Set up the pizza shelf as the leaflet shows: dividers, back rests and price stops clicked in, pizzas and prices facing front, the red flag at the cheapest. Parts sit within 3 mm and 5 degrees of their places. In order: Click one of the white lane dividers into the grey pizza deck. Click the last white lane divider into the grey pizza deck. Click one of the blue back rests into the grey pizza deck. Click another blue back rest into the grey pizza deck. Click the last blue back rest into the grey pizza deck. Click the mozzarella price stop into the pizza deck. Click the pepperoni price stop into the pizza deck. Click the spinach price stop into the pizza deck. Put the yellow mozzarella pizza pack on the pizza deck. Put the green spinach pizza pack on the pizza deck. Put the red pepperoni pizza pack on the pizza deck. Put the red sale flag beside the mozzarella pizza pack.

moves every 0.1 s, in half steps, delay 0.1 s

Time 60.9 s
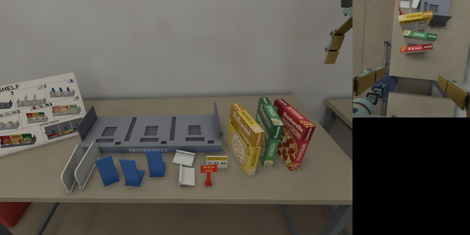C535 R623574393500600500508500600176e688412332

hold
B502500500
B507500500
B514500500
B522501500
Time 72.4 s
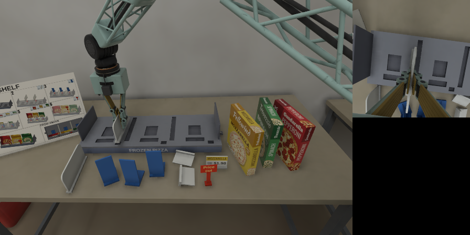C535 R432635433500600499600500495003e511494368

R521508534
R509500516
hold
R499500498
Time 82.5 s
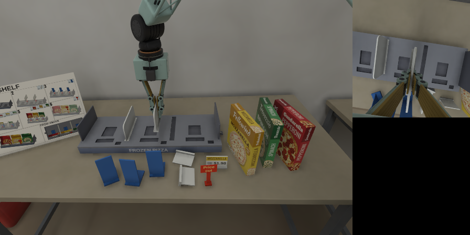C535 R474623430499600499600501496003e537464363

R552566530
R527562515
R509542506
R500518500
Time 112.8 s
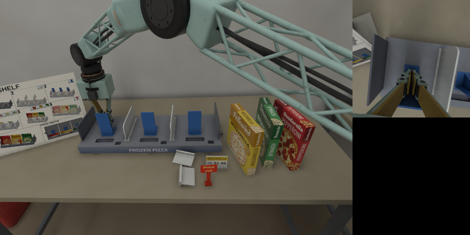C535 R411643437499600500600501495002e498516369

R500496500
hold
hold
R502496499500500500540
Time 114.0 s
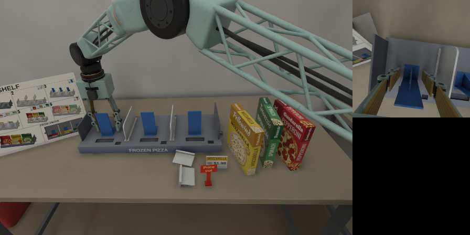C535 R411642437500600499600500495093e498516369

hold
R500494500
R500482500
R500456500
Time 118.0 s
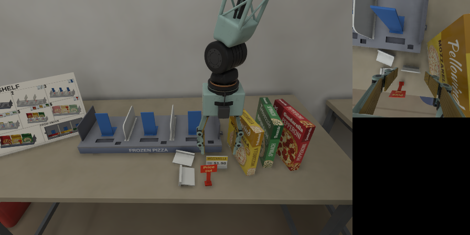C535 R529634384500600500600500493097e559442348

R497540502
R497554499
R498558501
R499552498
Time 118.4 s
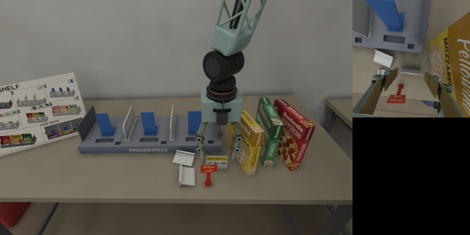C535 R528642384501600500600499493097e554447352

R500536500
R500524500
R502510499
hold
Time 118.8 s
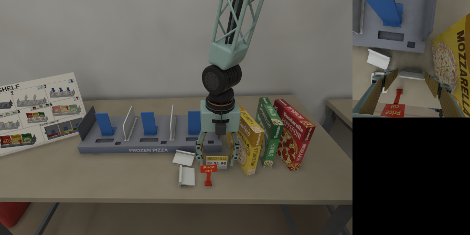C535 R528651384501600500600499493097e549453358

R500500500
hold
R500500500500500500460
R500500500500500500460
R500500500500500500460
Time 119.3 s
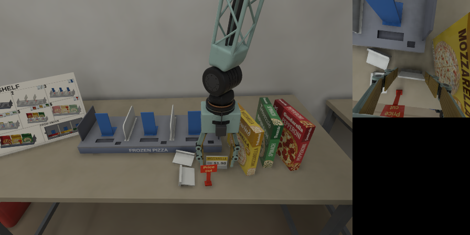C535 R528651384500600500600500493097e549453358

hold
R500500500500500500460
R500500500500500500490
R500500500500500500490
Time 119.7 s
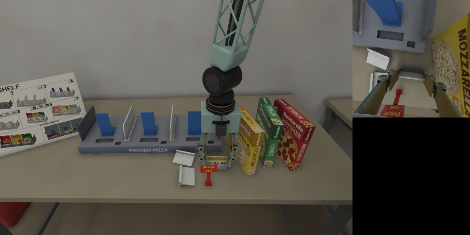C535 R528651384500600500600500493078e549453358

R500500500500500500490
R500498500
R500488500
R498472501
R491446504
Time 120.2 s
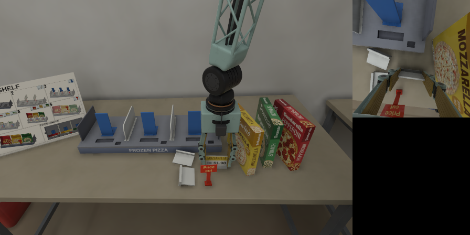C535 R528650384500600500600500493078e550452357

R481424508
R462414519
R443420530
R424436538499498498500
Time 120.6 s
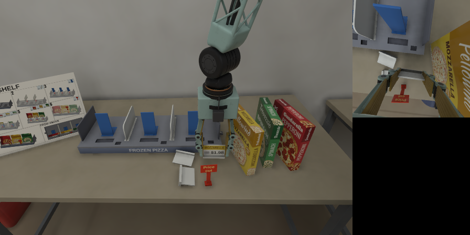C535 R522633387500600501600500493078e556442346

R414452540
R405464546
R403470545
R404474547
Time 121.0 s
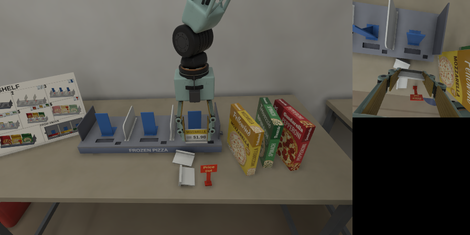C535 R507624395502600500600498494078e552444344

R404474547
R404474547501498504500
R403476545
R401488547
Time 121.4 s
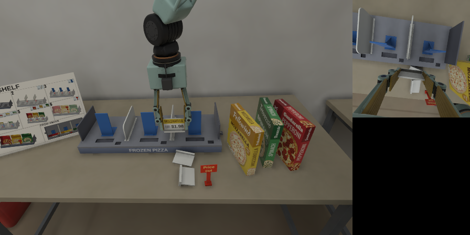C535 R487618404502600499600498494078e544449347

R404506547
R413538543
R427566536503498505500
R451584524
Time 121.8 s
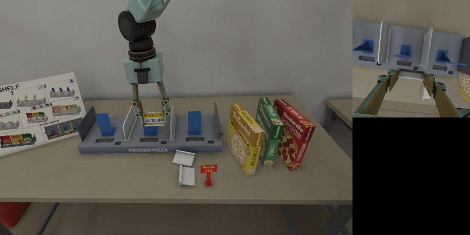C535 R465620415503600499600497495078e530464355

R473586514
R489568505
R497544502
R502518499
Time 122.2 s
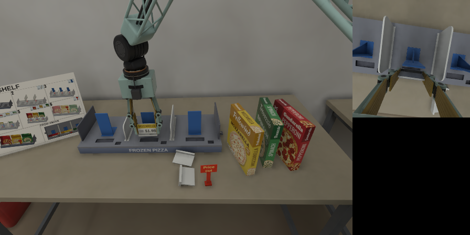C535 R460636417501600500600499495078e524472359

hold
hold
R500500500
R500502500
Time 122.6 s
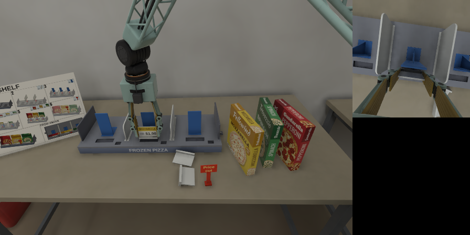C535 R460637417500600501600500495078e524472359

R500510500
R499518498499500498500
R499522498
R500522500
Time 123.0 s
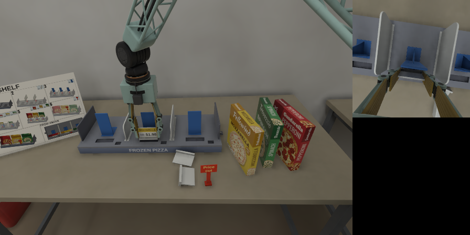C535 R460639417501600500600499495078e523473360

R500524500
R502528499
R500526500
R500532500
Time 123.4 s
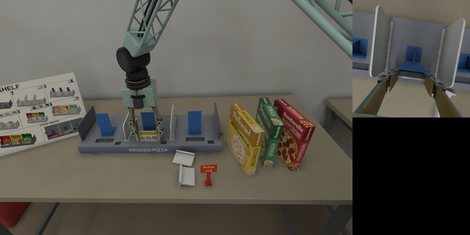C535 R460643417501600500600499495078e522476361

hold
hold
R500522500
R500512500
R500504500
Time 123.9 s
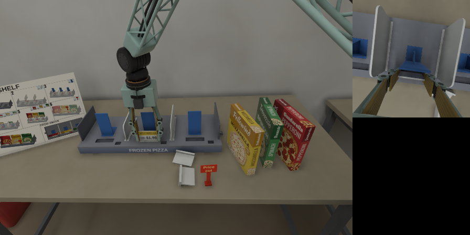C535 R460643417501600500600499495078e522476361

R500498500
R500496500
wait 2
R500496500500500500518
hold
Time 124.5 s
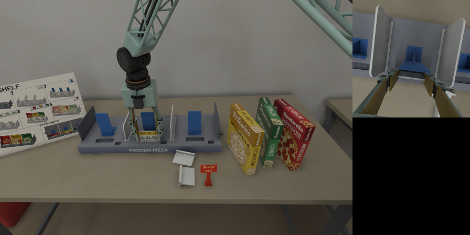C535 R460643417501600500600499495079e522475361

hold
hold
hold
hold
R500494500
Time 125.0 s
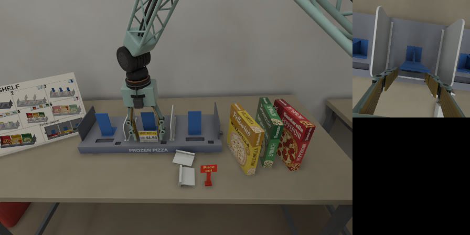C535 R460642417501600500600499495096e522475361

R500480500
R502456499498496501500
R502430496497488499500
R508412487494470499500
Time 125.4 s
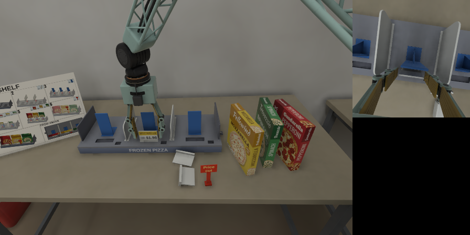C535 R460636417500600500600500498096e525470358

R516408474489450498500
R529428458485436496500
R543460439484430494500
R550496424484428491500
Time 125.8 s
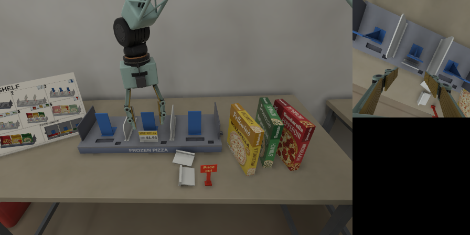C535 R465619411503600494594500535096e531461353

R553524422486428490500
R551542426486430487500
R550552429488430486500
R548554428490428485500
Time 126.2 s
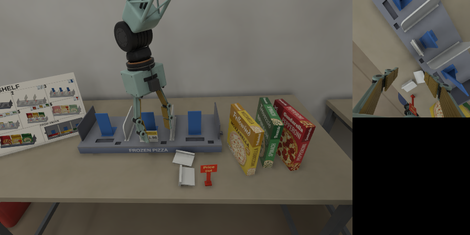C535 R474623397512599490568500573096e530460349

R549554430493428483500
R547552431494434485500
R545550435496446488500
R539542447499462491500
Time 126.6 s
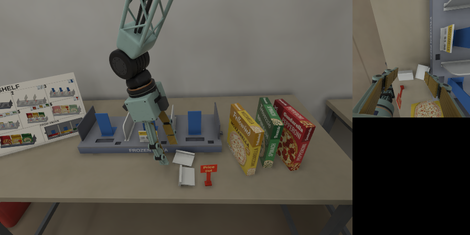C535 R486636380527596495518500598096e522462341

R524528461498480494500
R514514478
R506506491499500498500
R502502499
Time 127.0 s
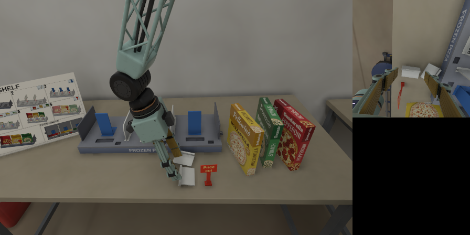C535 R490641373530595499505499600096e519462338

hold
hold
R500500500500500500462
hold
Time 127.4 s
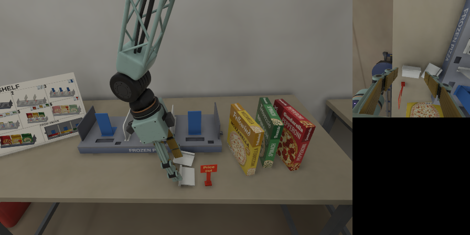C535 R490641373531595499505500600096e519462339

hold
hold
hold
hold
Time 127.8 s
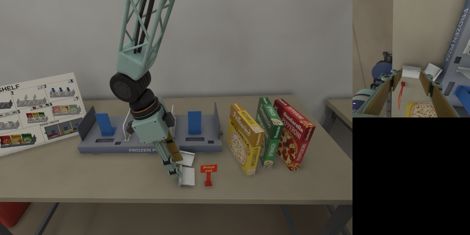C535 R490641373531595499505499600058e519462338

R501506502
R499518503
R499528503497502499500
R498530501
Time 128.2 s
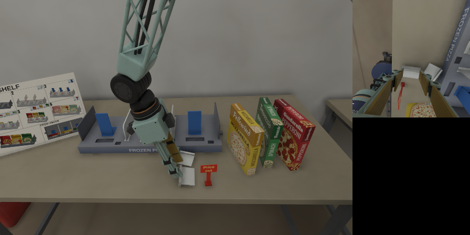C535 R490643373531595499505499600058e518463339

R500526500
R499520498
R497514499
R491508501
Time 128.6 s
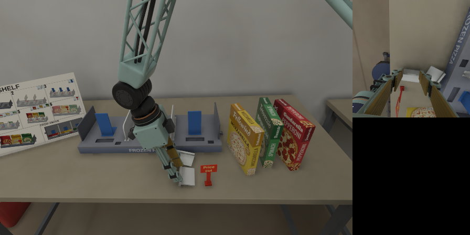C535 R490648374531595498506500600058e515467341

R488508501
R486508500
R483510500
R483510500
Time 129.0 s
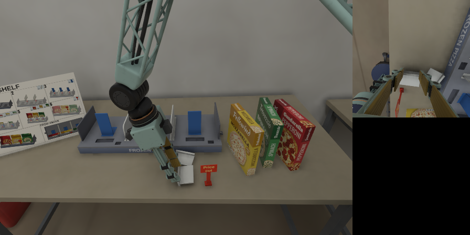C535 R487649374531595498505500600058e513469341

R484512501
R484516501
R487514502
hold
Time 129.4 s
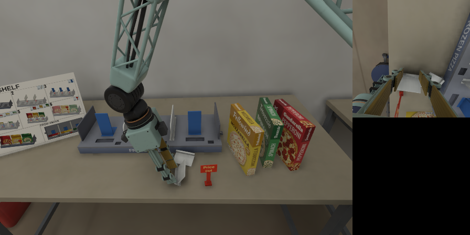C535 R484651374531595498506500600058e511472342

hold
R500498500
hold
R500500500500500500538
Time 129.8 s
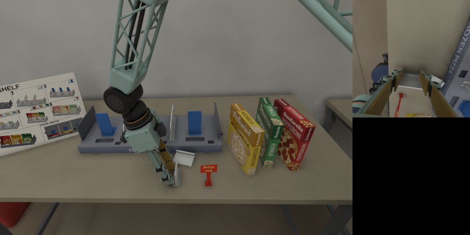C535 R483652374531595498506501600058e511472342

hold
hold
hold
hold
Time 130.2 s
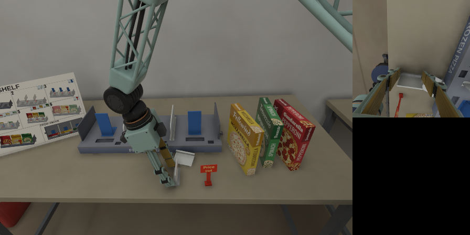C535 R483652374531595498506501600094e511472342

hold
R503498501501500502500
R507498500502500506500
R512496499501500516500
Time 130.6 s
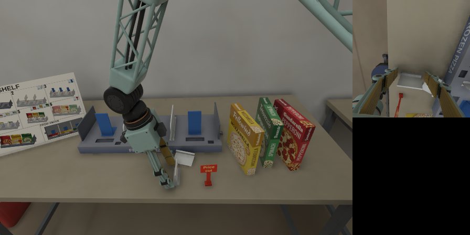C535 R483651374530595498505500600096e512471342

R516496499501500526500
R519494499503500532500
R519496496501500533500
R519498499500500529500
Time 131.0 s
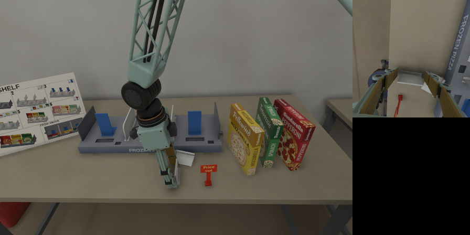C535 R487651373512599500505499600096e523461342

R516498501499502520500
R510498500500502510500
R504500499499500503500
hold
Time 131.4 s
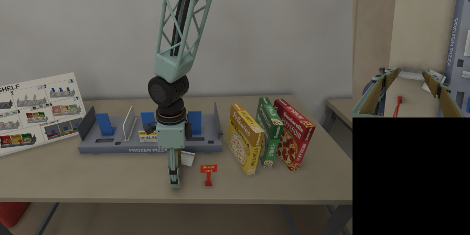C535 R490651373500600500506500600096e528458344

hold
R498500501500500500460
R500500500500500500460
R500500500500500500460
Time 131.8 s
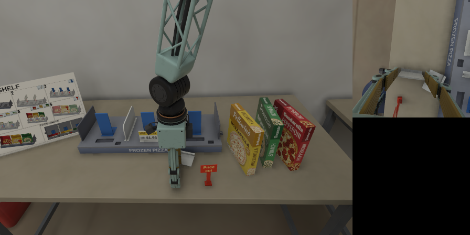C535 R490651373499600501506500600095e528458344

R500500500500500500460
R500500500500500500460
R500500500500500500490
R500498500500500500490
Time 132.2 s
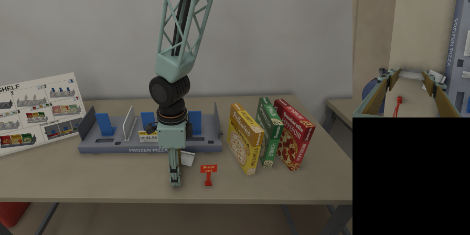C535 R490651373499600500506500600078e528458344

R500486500500500500490
R497470502500502500500
R489442505500506500500
R477422513499512498500
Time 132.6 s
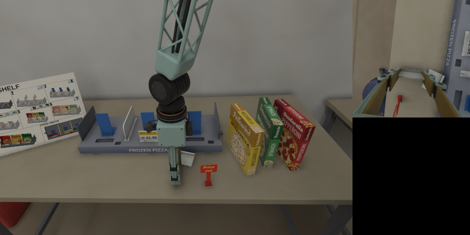C535 R489646374499600501507499600078e532454341

R460414523499526498500
R439424535499540498500
R421442545500546500500
R410460552500550500500
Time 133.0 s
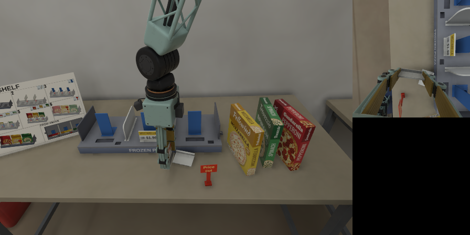C535 R479629379500600500529500596078e535450337

R404472554501552502500
R402476555501550502500
R402478555502550503500
R402478558502552503500
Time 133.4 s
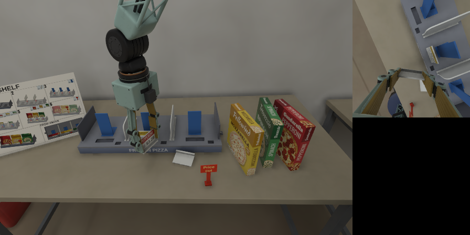C535 R460622391501600500561499579078e526458341

R403478557502552503500
R405478556503550505500
R404480554503550505500
R402482555502552503500
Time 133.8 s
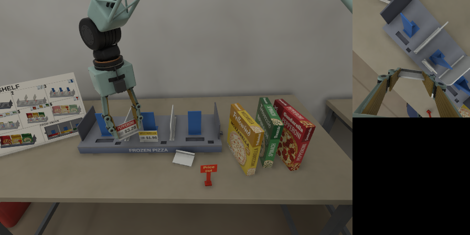C535 R440617403501600499586499550078e517469346

R400494557502552503500
R402510555502550503500
R412540551505546504500
R425568542505542504500
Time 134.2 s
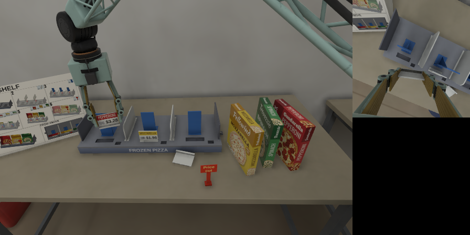C535 R422615413502600499598498520078e508482352

R449590528503530505500
R471592518503518505500
R487574509
R497548502
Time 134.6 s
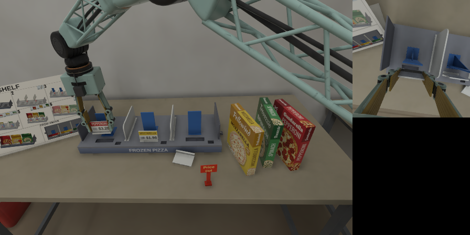C535 R410633420502600500600498496078e498503358

R500520500
R500506500
hold
hold
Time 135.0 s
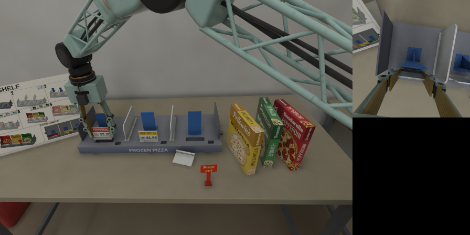C535 R410637420500600501600500496078e498503358

R502510499500502500500
R502520499
R502526499
R502524499
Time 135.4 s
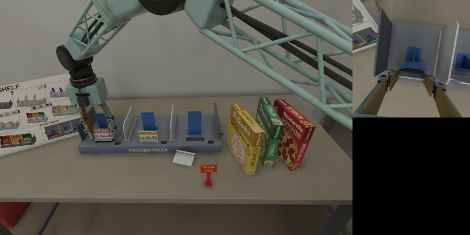C535 R410640420500600501600500495078e497504358

R500524500
R500530500
R500528500
R500534500
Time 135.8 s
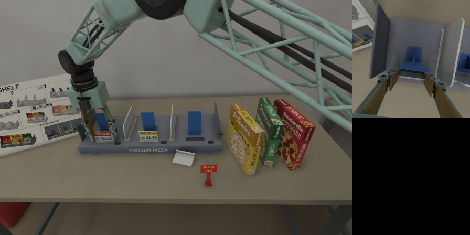C535 R410643420500600501600500495078e496506359

hold
hold
R502524499
R502514499
R502506499
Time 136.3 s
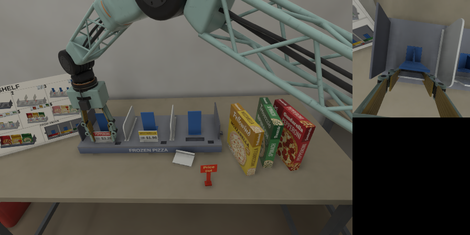C535 R410643420500600501600500495078e497505359

R500500500
R500498500
hold
hold
R500498500500500500518
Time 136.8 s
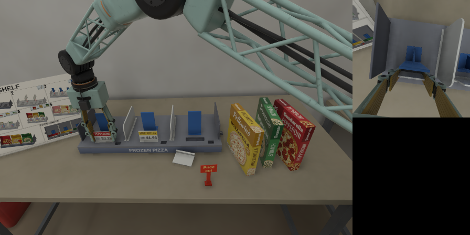C535 R410643420500600501600500495078e497505359

hold
hold
hold
R502494499
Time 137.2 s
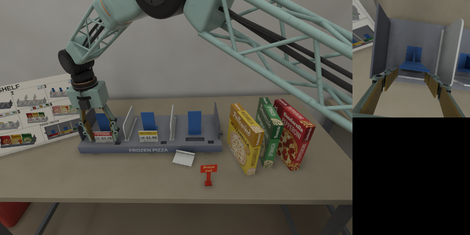C535 R410642420500600501600500495096e497505359

R502480499
R502456499
R502428499497502499500
R514408495
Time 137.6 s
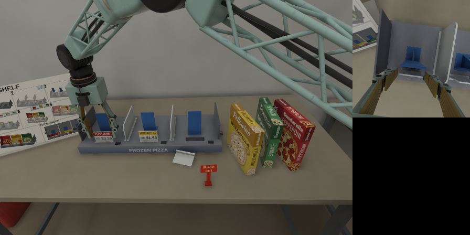C535 R410636419500600501600500495096e498502358

R530400491494506499500
R552412484493508500500
R574432481490508500500
R594460474490508500500
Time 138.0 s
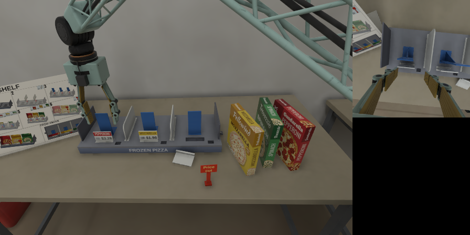C535 R421616416499600497599501490096e509484355

R604484472490510500500
R608506469489510498500
R608518469489510498500
R606524471489510498500
